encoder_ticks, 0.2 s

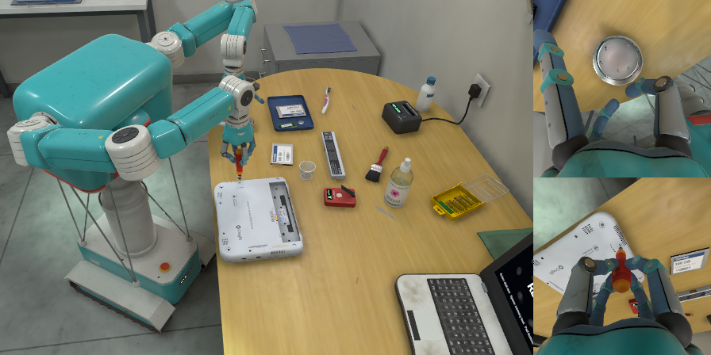R joints 111 25 -74 77 103 -93 24, 478 20 880, 1 2 -100, 62 78 2, 17, tips 0 -16 121, 14 0 122, 0 14 122, -16 0 122. L joints 88 91 -63 142 -72 87 17, 313 288 838, 0 0 -100, 58 -82 0, 17, tips 0 15 111, 93 0 111, 0 -15 112, -96 0 108. Torso joints 251. Base. Camera 921 -764 1674, -30 65 -69, 90 44 3
3313,2336,1209,2920,3225,995,2318,17,0,-16,121,14,0,122,0,14,122,-16,0,122,3049,3083,1331,3666,1226,3034,2243,17,0,15,111,93,0,111,0,-15,112,-96,0,108,251,0,0,2048

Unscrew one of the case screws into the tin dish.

3339,2337,1172,2911,3255,1012,2643,2,0,14,99,-25,7,87,4,-26,85,23,8,88,3050,3084,1332,3666,1228,3035,2243,17,0,15,111,96,0,108,0,-15,111,-97,0,108,250,0,0,2048
